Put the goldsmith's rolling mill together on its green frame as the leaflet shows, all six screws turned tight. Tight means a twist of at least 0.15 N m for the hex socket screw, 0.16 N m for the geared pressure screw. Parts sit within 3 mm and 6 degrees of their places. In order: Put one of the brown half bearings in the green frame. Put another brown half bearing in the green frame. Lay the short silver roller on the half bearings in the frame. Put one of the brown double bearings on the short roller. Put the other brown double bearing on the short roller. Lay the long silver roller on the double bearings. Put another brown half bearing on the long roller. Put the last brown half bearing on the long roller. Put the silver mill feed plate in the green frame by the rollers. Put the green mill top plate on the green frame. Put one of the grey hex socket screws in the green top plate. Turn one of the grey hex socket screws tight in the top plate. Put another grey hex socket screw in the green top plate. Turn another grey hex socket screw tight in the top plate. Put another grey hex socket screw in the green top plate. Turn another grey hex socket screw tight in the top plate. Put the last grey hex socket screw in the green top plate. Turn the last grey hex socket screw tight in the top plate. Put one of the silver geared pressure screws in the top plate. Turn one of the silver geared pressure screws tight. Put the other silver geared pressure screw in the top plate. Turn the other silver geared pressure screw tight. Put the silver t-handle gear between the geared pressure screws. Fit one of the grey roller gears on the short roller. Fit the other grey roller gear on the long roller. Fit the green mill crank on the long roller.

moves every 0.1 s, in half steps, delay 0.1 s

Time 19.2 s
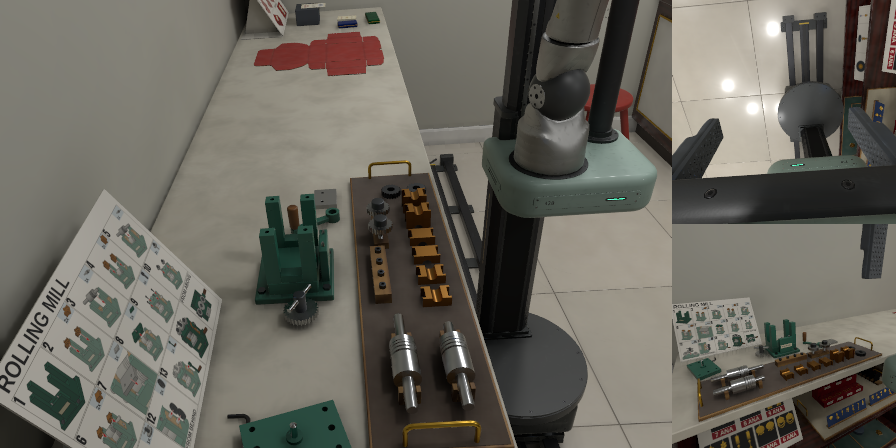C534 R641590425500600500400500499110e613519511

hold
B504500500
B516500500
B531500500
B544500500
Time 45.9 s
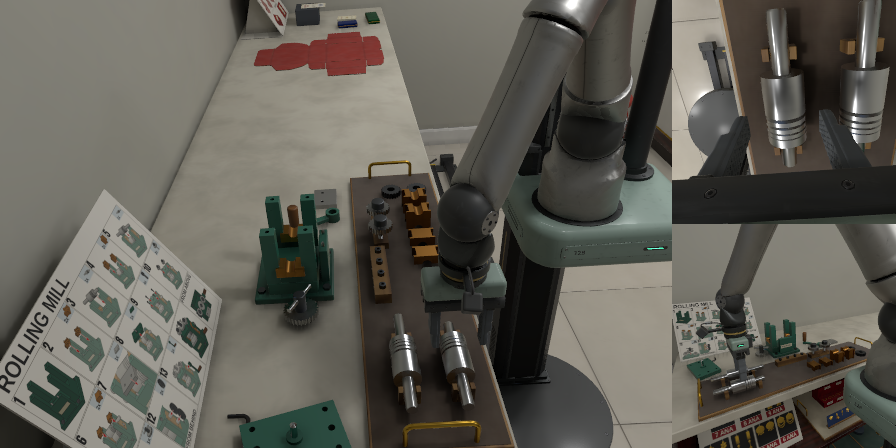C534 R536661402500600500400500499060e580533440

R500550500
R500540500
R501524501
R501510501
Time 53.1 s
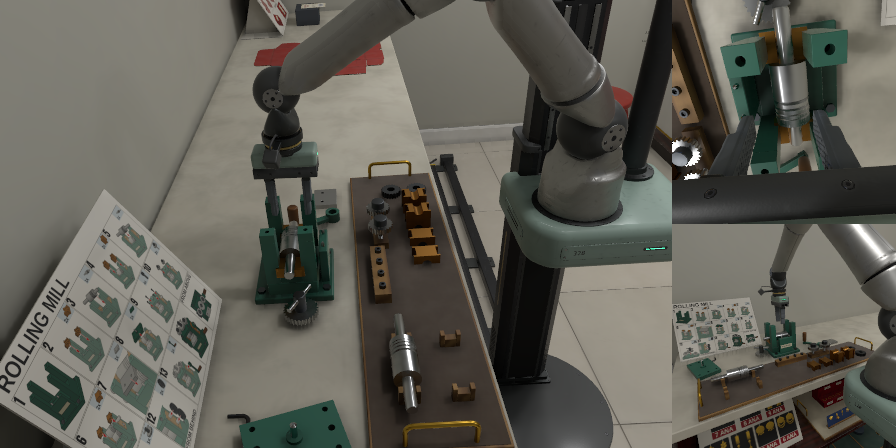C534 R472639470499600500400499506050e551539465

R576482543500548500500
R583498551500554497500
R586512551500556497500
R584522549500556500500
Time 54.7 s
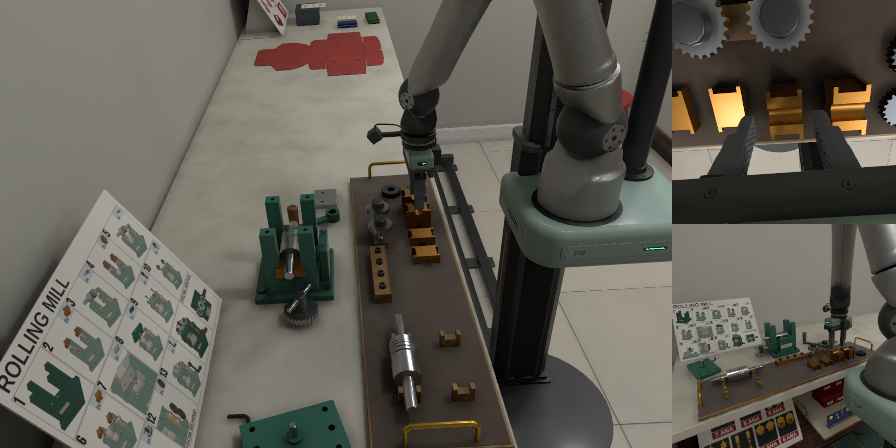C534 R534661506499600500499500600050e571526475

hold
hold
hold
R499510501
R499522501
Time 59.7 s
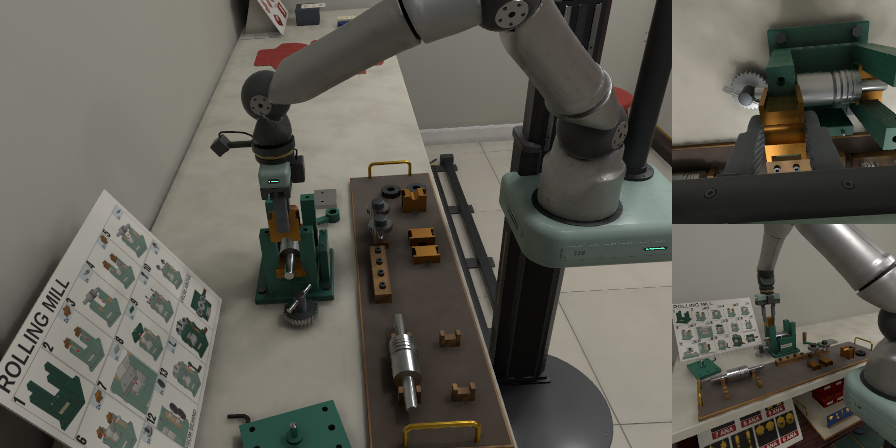C534 R469638455500600500499500600033e553544446

R500542500
R500542500
R500536500
R500530500
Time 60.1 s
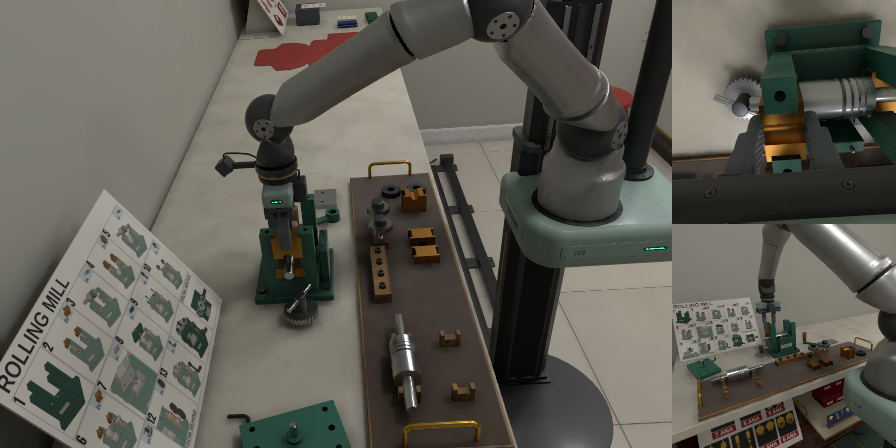C534 R469647455500600500499500600033e550548445

R500522500
R500512500
R500504500
hold
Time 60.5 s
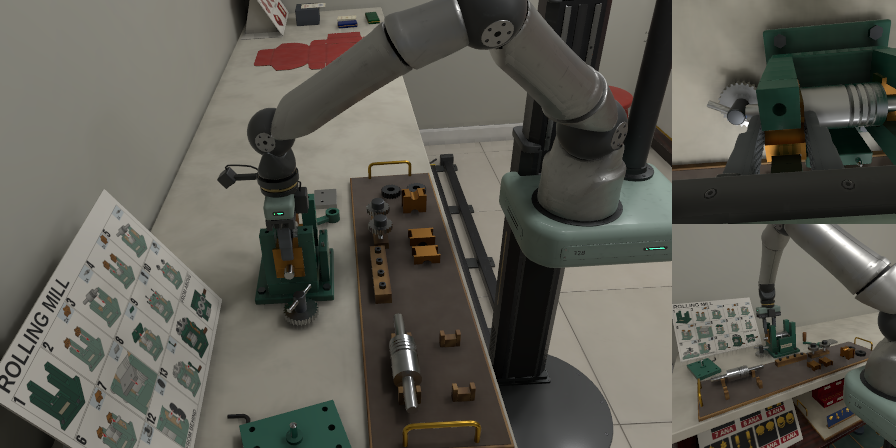C534 R469652455500600500499500600033e548550445

hold
R500500500500502500510
R500500500500502500507
hold
hold
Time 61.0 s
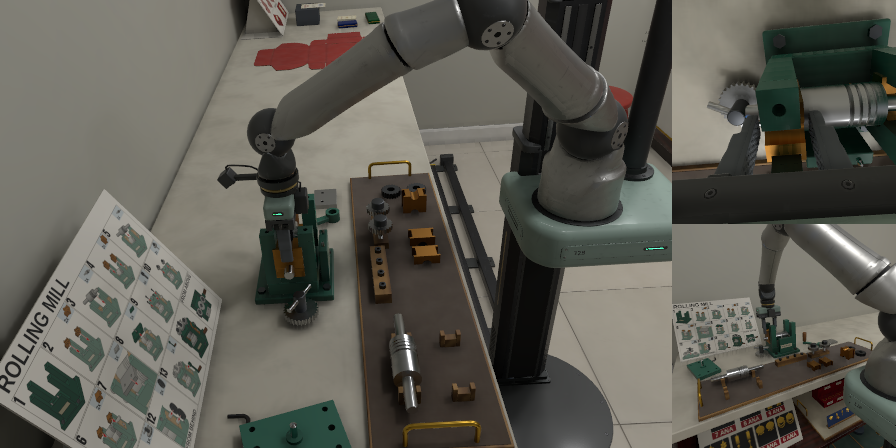C534 R469652455500600500500500600040e548550445

hold
hold
R501488501
R501474501
R500456500
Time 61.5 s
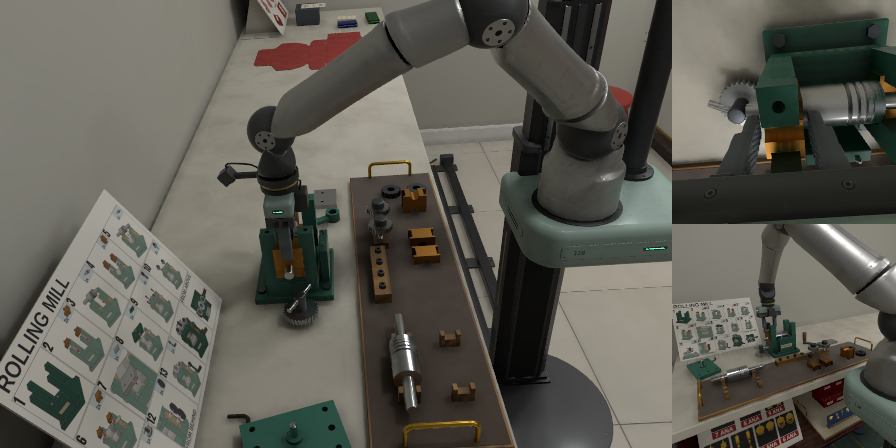C534 R469650455500600500500500600040e548549445

R500446500
R511442511
R527444527
R545456546
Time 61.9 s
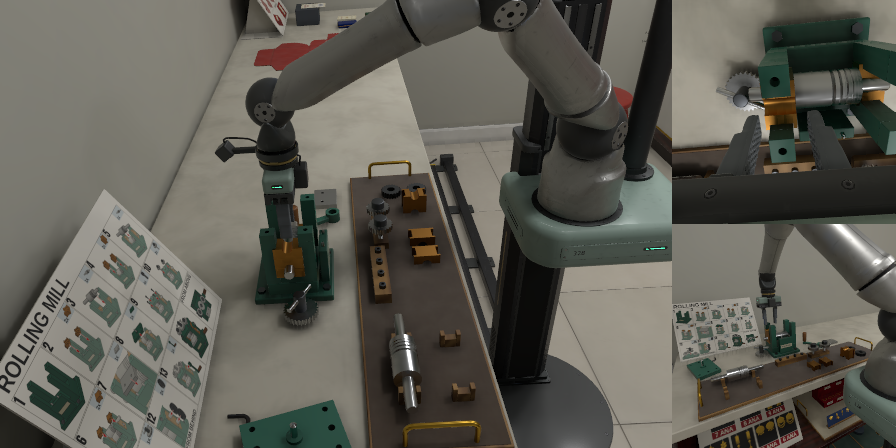C534 R471639457499600500500500600040e552545447

R560470562
R568484570500498500500
R571498570500498500504e545464532
R568512570
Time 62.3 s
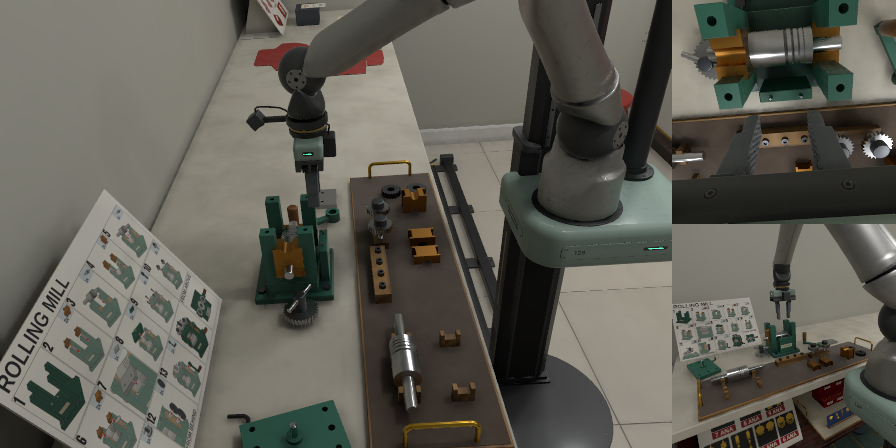C534 R484633471499600500499500600041e562534454

R567522569501500499506
R567530569
R566536567
R566540567
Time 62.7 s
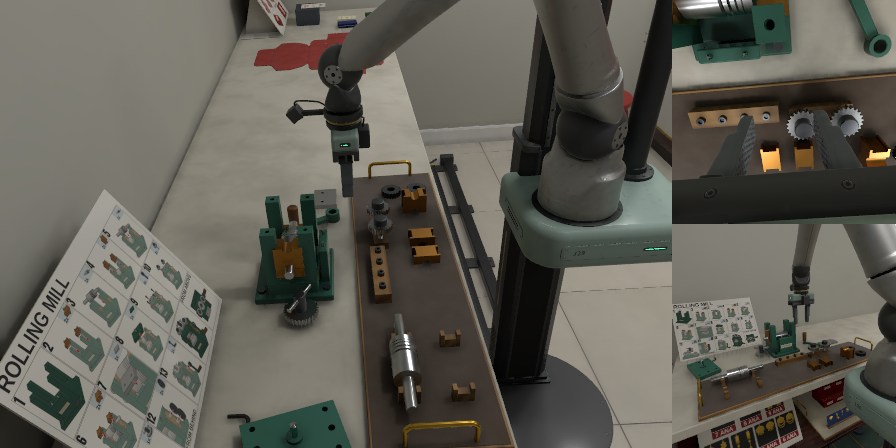C534 R499639486499600500499500600050e570529461

R564542566
R563544564
R563546564
R563546564
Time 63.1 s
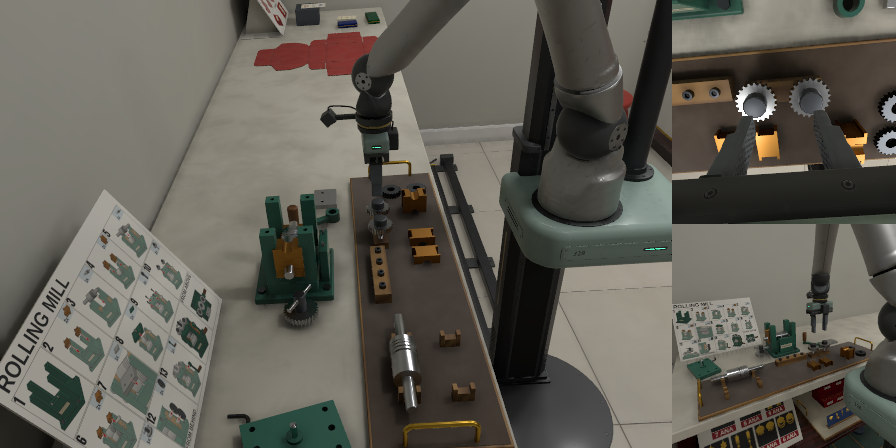C534 R511647498500600500499500600050e571527468

R563544564
R564542566
R563538564
R550526552
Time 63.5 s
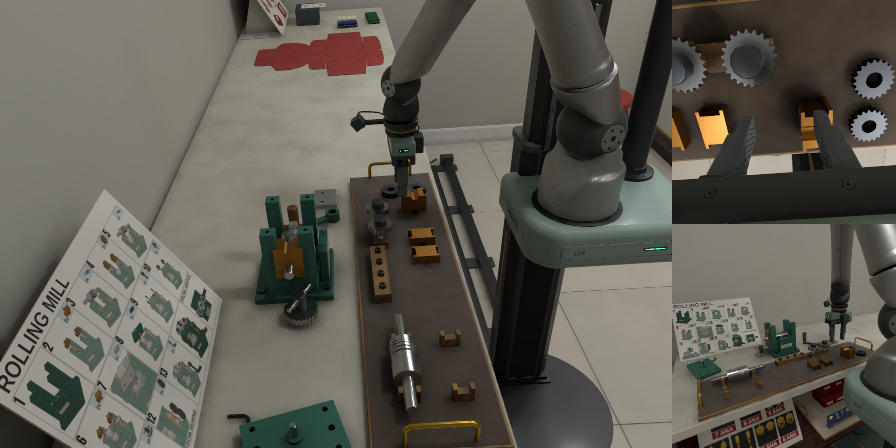C534 R527658515500600500499500600050e568527475

R533516534
R517508517
R506502506
hold
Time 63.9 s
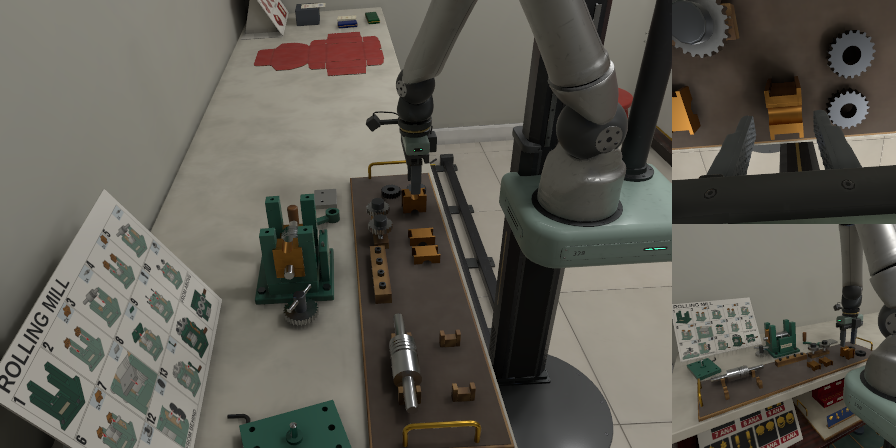C534 R534661521500600500499500600050e566528481

hold
R499510501
R499522501
R500532500499500499500
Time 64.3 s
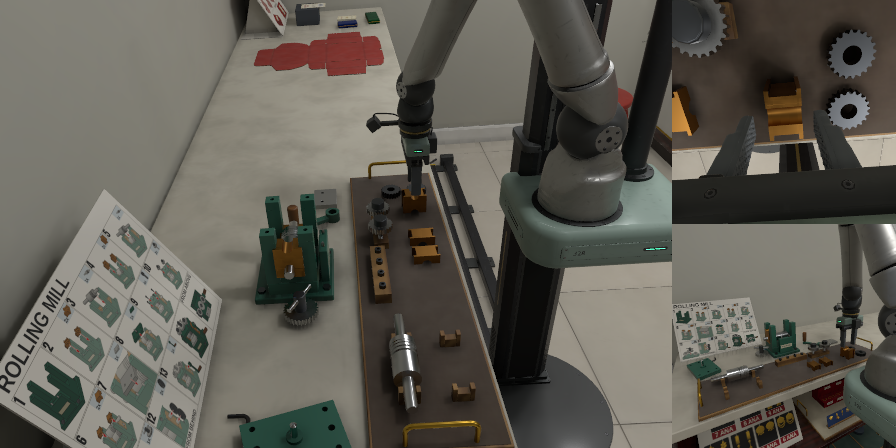C534 R534663521500600500499500600050e565528481

R500536500
R500528500
R500516500
hold
